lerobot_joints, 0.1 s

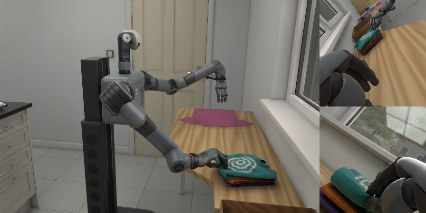R joints 76 96 -120 123 101 43 -18, 557 -295 66, 65 33 -69, 61 32 72, 0, tips 17 45 121, 24 58 125, 6 58 125, -13 52 122. L joints 39 61 -2 77 107 -104 -63, 568 373 198, 2 -18 -98, -12 98 -18, 36, tips 16 -21 123, 26 -73 125, 6 -73 124, -15 -73 121. Torso joints 588. Base. Camera 476 -1389 614, -16 95 -26, 99 17 0
{"right_j1.pos": 76.1, "right_j2.pos": 95.7, "right_j3.pos": -119.5, "right_j4.pos": 122.9, "right_j5.pos": 101.5, "right_j6.pos": 42.5, "right_j7.pos": -18.4, "right_grip.pos": 0, "right_thumb_x.pos": 16.7, "right_thumb_y.pos": 45.5, "right_thumb_z.pos": 120.6, "right_index_x.pos": 24.5, "right_index_y.pos": 58.2, "right_index_z.pos": 125.2, "right_middle_x.pos": 5.6, "right_middle_y.pos": 58.0, "right_middle_z.pos": 125.1, "right_ring_x.pos": -13.0, "right_ring_y.pos": 51.6, "right_ring_z.pos": 121.5, "left_j1.pos": 39.3, "left_j2.pos": 60.8, "left_j3.pos": -2.2, "left_j4.pos": 77.4, "left_j5.pos": 107.4, "left_j6.pos": -103.7, "left_j7.pos": -62.6, "left_grip.pos": 37, "left_thumb_x.pos": 16.3, "left_thumb_y.pos": -20.7, "left_thumb_z.pos": 123.5, "left_index_x.pos": 25.9, "left_index_y.pos": -72.7, "left_index_z.pos": 124.5, "left_middle_x.pos": 5.6, "left_middle_y.pos": -73.1, "left_middle_z.pos": 124.4, "left_ring_x.pos": -14.9, "left_ring_y.pos": -73.0, "left_ring_z.pos": 121.2, "t1.pos": 587.7, "forward.pos": 0.0, "left.pos": 0.0, "turn_left.pos": 0.0}

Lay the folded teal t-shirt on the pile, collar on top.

{"right_j1.pos": 76.1, "right_j2.pos": 95.7, "right_j3.pos": -119.5, "right_j4.pos": 122.9, "right_j5.pos": 101.4, "right_j6.pos": 42.6, "right_j7.pos": -18.4, "right_grip.pos": 4, "right_thumb_x.pos": 16.7, "right_thumb_y.pos": 34.5, "right_thumb_z.pos": 123.6, "right_index_x.pos": 24.5, "right_index_y.pos": 58.2, "right_index_z.pos": 124.2, "right_middle_x.pos": 5.6, "right_middle_y.pos": 59.0, "right_middle_z.pos": 124.1, "right_ring_x.pos": -14.0, "right_ring_y.pos": 58.6, "right_ring_z.pos": 120.5, "left_j1.pos": 39.3, "left_j2.pos": 60.8, "left_j3.pos": -2.2, "left_j4.pos": 77.5, "left_j5.pos": 107.4, "left_j6.pos": -103.7, "left_j7.pos": -62.6, "left_grip.pos": 37, "left_thumb_x.pos": 16.3, "left_thumb_y.pos": -20.5, "left_thumb_z.pos": 123.5, "left_index_x.pos": 25.8, "left_index_y.pos": -72.8, "left_index_z.pos": 124.5, "left_middle_x.pos": 5.6, "left_middle_y.pos": -72.5, "left_middle_z.pos": 124.4, "left_ring_x.pos": -14.8, "left_ring_y.pos": -73.1, "left_ring_z.pos": 121.2, "t1.pos": 587.7, "forward.pos": 0.0, "left.pos": 0.0, "turn_left.pos": 0.0}
